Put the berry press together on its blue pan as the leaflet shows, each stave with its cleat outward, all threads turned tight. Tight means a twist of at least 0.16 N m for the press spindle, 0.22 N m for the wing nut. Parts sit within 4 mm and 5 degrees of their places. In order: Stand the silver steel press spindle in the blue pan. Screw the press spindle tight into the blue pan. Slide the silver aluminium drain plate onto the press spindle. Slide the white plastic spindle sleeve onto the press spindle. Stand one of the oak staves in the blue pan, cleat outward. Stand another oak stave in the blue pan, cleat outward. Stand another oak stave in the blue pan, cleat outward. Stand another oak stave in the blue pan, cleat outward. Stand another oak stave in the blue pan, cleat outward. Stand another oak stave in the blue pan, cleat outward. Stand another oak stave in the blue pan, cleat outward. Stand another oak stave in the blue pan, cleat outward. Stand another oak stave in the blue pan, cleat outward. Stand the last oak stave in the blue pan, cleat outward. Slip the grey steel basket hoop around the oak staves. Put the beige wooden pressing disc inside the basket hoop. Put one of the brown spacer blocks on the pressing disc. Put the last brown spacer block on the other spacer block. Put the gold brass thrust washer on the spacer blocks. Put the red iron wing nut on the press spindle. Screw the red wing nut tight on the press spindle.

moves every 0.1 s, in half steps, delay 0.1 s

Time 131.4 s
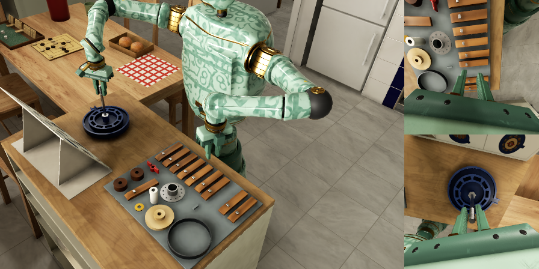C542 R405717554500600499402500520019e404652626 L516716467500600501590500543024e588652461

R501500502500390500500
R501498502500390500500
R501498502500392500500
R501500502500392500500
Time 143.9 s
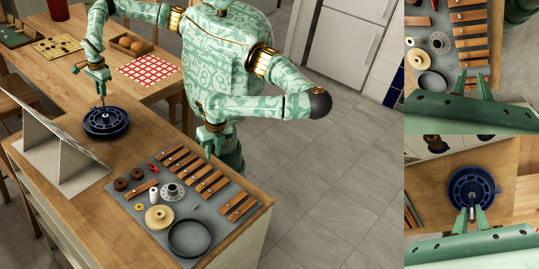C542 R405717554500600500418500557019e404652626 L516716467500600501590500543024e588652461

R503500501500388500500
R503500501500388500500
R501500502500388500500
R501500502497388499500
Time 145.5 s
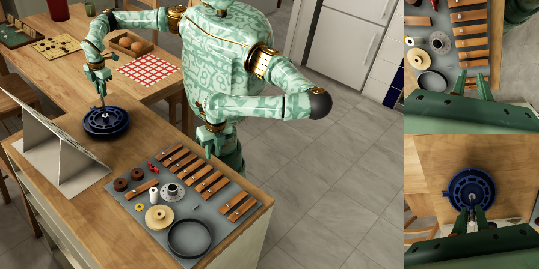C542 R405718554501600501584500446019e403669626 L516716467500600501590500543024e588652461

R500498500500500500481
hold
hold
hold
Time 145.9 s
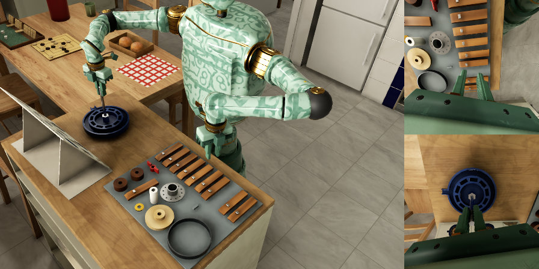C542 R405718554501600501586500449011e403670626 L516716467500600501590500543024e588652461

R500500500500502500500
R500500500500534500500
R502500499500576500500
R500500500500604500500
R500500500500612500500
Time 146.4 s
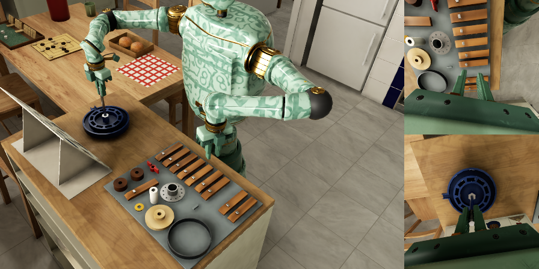C542 R405718554501600501570500429011e403668626 L516716467500600501590500543024e588652461

R501498502500612500500
R499498503501612502500
R499498503501612502500
R499498503503614501500
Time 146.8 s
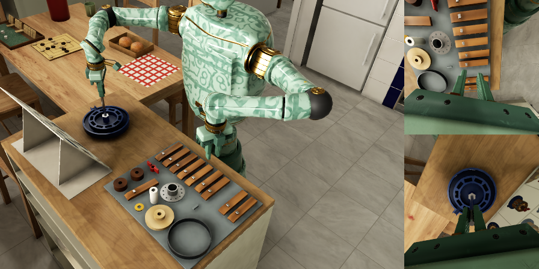C542 R405718554502600500498500400011e403664627 L516716467500600501590500543024e588652461

R499498503503614501500
R500498504503612501500
R500498504503612501500
R501498506502612499500
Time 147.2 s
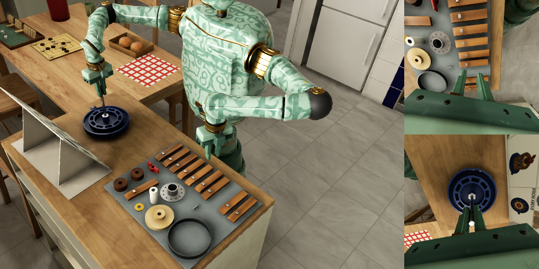C542 R405718553501600499426500433011e403660627 L516716467500600501590500543024e588652461

R501498506502612499500
R501498506502614499500
R503498507502612499500
R503498507504614498500e503470497
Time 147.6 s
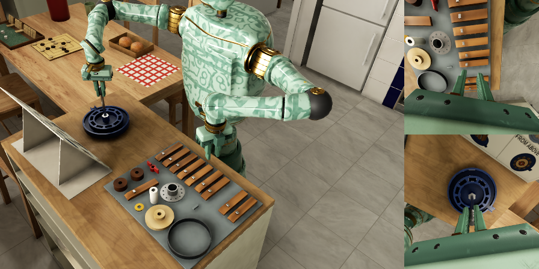C542 R405718553500600498400500508011e403656627 L516716467500600501590500543024e588652461

R503498507504612498500e503470492
R505498506501612497500e506472493
R505498506501612497500
R507498506501610497500
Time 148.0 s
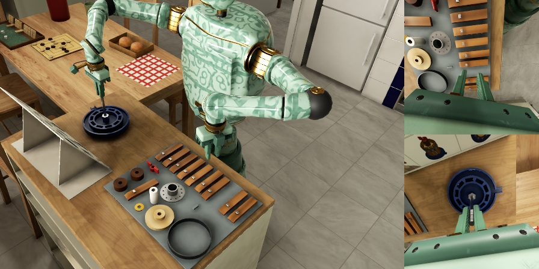C542 R404718553499600499438500578011e404650626 L516716467500600501590500543024e588652461

R506498504501580497500
R506498504501536497500
R508498503501508497500
hold
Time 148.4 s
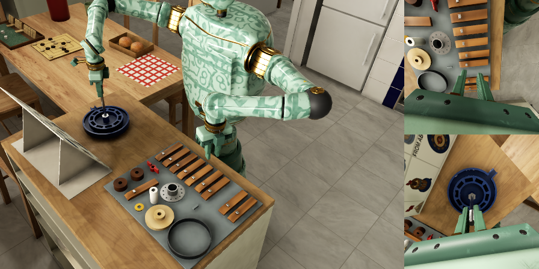C542 R404718554499600500489500599011e405647625 L516716467500600501590500543024e588652461

hold
R503498501500500500500
hold
hold
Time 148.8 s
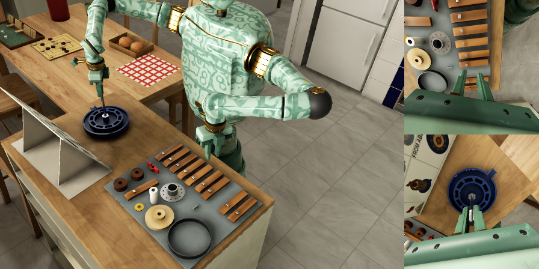C542 R404718554499600500490500599011e405647625 L516716467500600501590500543024e588652461

hold
hold
R501498502500500500500
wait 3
R500498500500500500510
R502498499500500500508
hold
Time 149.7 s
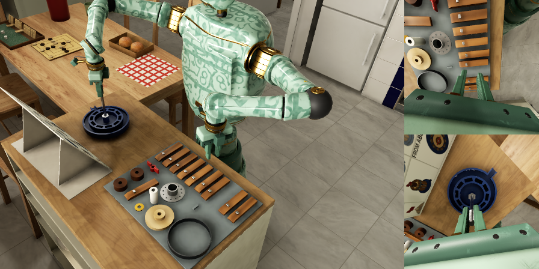C542 R404718554499600500490500600019e405647625 L516716467500600501590500543024e588652461

R501500502
R501500502499480498500
R505500502501438497500
R507498501501404497500
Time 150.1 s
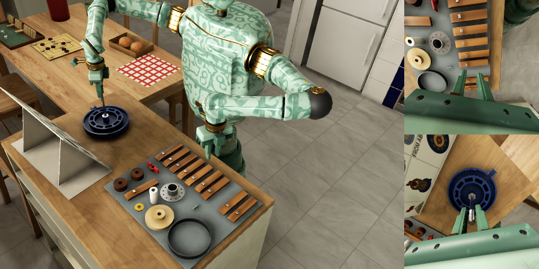C542 R404718554499600499485500599019e404647625 L516716467500600501590500543024e588652461

R504498500500390500500
R503500501500388500500
R503500501500388500500
R501500502500388500500
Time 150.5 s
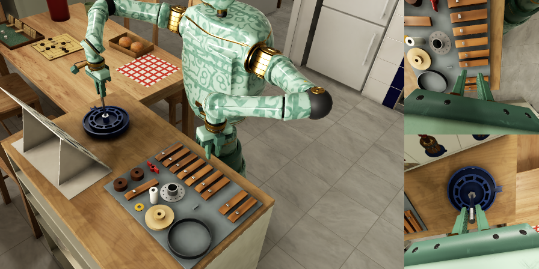C542 R405718554500600500422500563019e404652626 L516716467500600501590500543024e588652461

R501500502500386500500
R503500501500388500500
R503500501499388498500
R501500502499388498500
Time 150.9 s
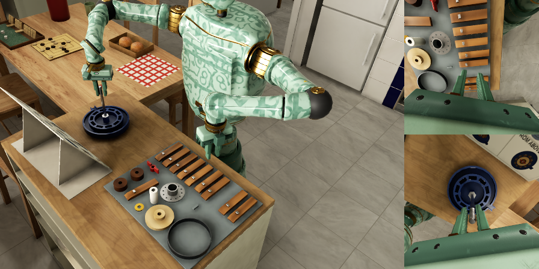C542 R405718554501600500401501487019e403657627 L516716467500600501590500543024e588652461

R501500502498386501500
R501498502498388501500
R501498502500386500500e499514498
R501500502500388500500
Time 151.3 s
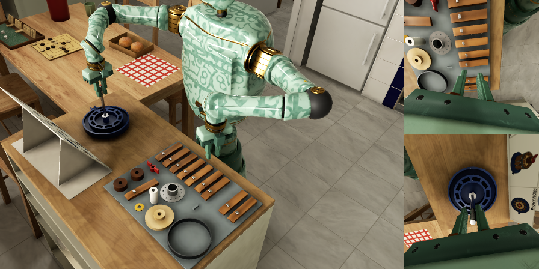C542 R405718554501600500441500419019e403661627 L516716467500600501590500543024e588652461

R501500502498388501500
R501500502498386501500
R499500503500388500500
R500500500500390500500
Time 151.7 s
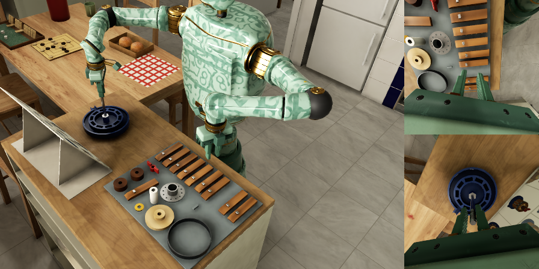C542 R405718554501600500519500402019e403665627 L516716467500600501590500543024e588652461

R500500500500388500500
R501500502500404500500
R501498502500446500500
hold
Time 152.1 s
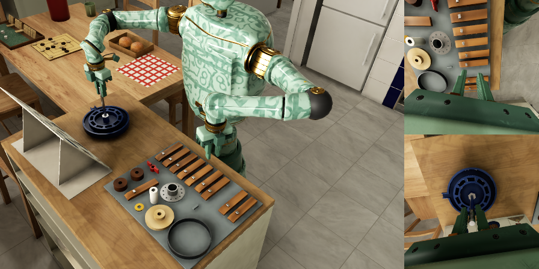C542 R405718554501600501582500443019e403670626 L516716467500600501590500543024e588652461

hold
R500500500500500500481
hold
hold
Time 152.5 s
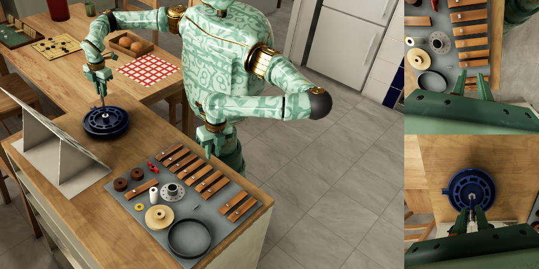C542 R405718554501600501586500449011e403670626 L516716467500600501590500543024e588652461

hold
R501500502500518500500
R501500502500558500500
R502500499500594500500
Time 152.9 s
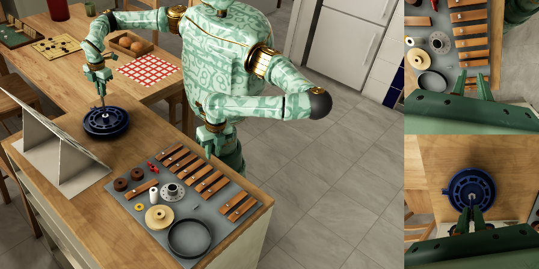C542 R405718554501600501584500445011e403670626 L516716467500600501590500543024e588652461

R500500500500612500500
R501500502500612500500
R501500502500612500500
R499500503500614500500
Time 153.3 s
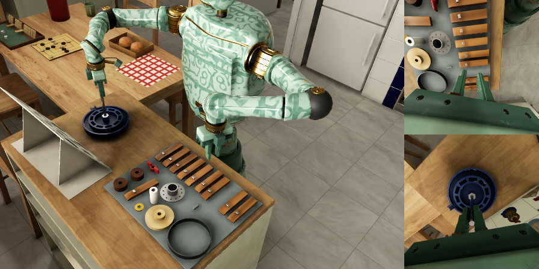C542 R405718554501600500526500403011e403666627 L516716467500600501590500543024e588652461

R499500503502612499500
R499500503502614499500
R500500504502612499500
R500500504502612499500
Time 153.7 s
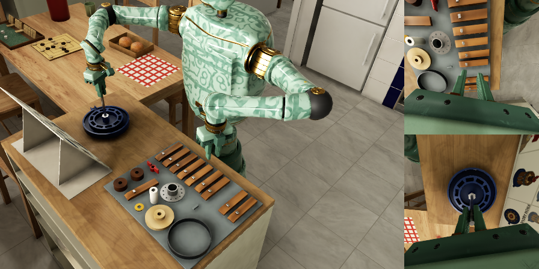C542 R405718553501600499448500415011e403662627 L516716467500600501590500543024e588652461

R500500504502614499500e502472499
R501500506502614499500
R501500506502614499500
R501500506502612499500
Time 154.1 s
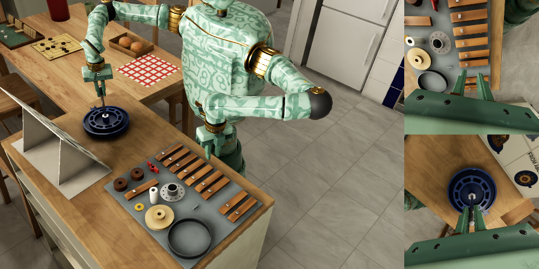C542 R405718553500600498402500480011e403657627 L516716467500600501590500543024e588652461

R502500505502610499500
R503500507502612499500
R503500507501612497500
R505500506501612497500
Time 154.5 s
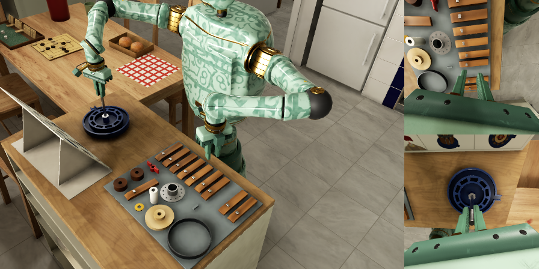C542 R404718553499600499418500557011e404652626 L516716467500600501590500543024e588652461

R505498506501612497500
R506498504501596497500
R506498504501556497500
hold
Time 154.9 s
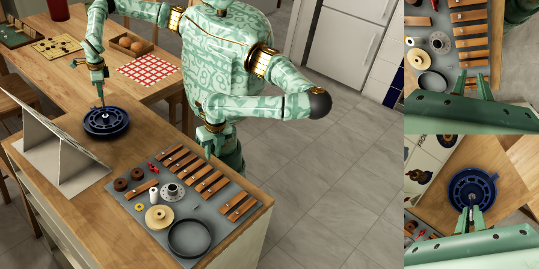C542 R404718554499600499481500598011e404648626 L516716467500600501590500543024e588652461

hold
R501498502500500500500
hold
hold
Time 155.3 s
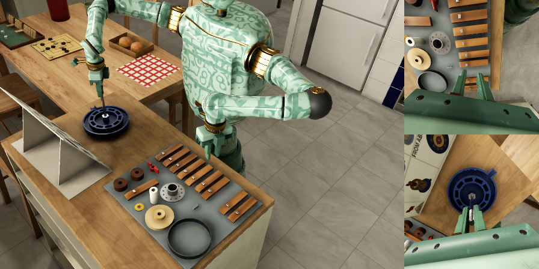C542 R404718554499600500490500599011e404648626 L516716467500600501590500543024e588652461

hold
R503498501500498500510
R503498501500498500508
hold
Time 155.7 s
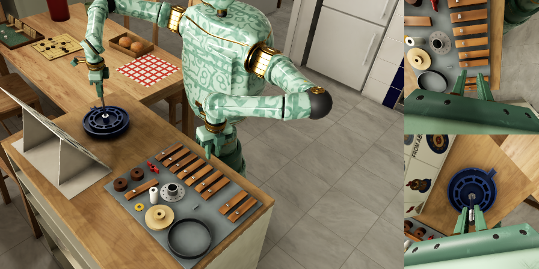C542 R404718554499600500489500599021e404648625 L516716467500600501590500543024e588652461

R503500501501470497500
R504500500501426497500
R504500500500398500500
R504500500500390500500
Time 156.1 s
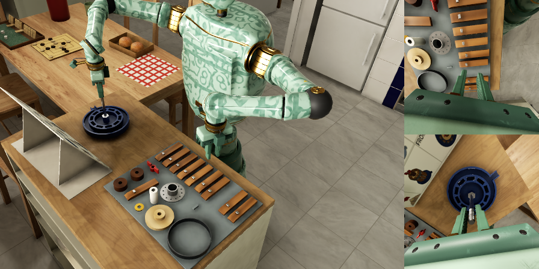C542 R404718554500600500465500594019e404649626 L516716467500600501590500543024e588652461

R503500501500386500500
R501500502500386500500
R501500502500388500500
R503500501500390500500
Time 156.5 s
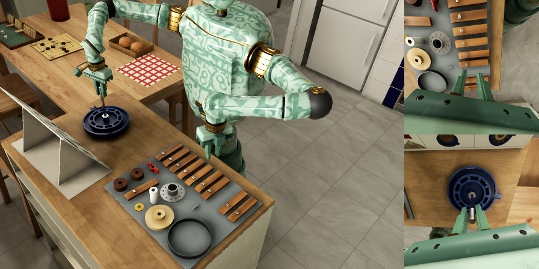C542 R405718554500600500408500539019e403654627 L516716467500600501590500543024e588652461

R503500501499388498500
R501500502500386500500
R501500502500386500500
R501500502500388500500
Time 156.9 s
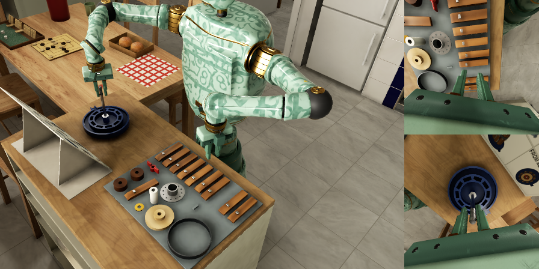C542 R405718554501600500404501471019e403659627 L516716467500600501590500543024e588652461

R501498502499388498500
R501498502498388501500
R501500502498388501500
R501500502500388500500e500514500
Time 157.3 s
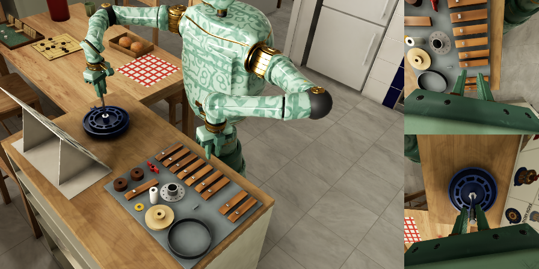C542 R405718554501600500465500406019e403664627 L516716467500600501590500543024e588652461

R501500502500388500500
R500500500500386500500
R501500502500388500500
R501500502499388498500
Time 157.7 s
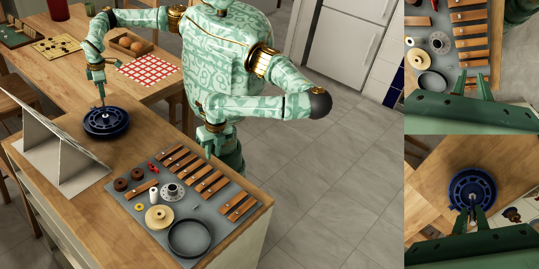C542 R405718554501600501544500410019e403667627 L516716467500600501590500543024e588652461

R500500500499414498500
R500500500500458500500
hold
R501498502498500501481
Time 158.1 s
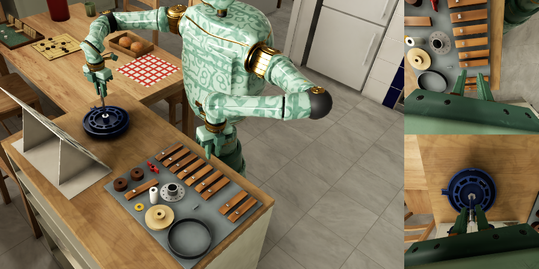C542 R405718554501600501586500450019e403671626 L516716467500600501590500543024e588652461

hold
hold
hold
R500498500500502500500
R500498500500530500500
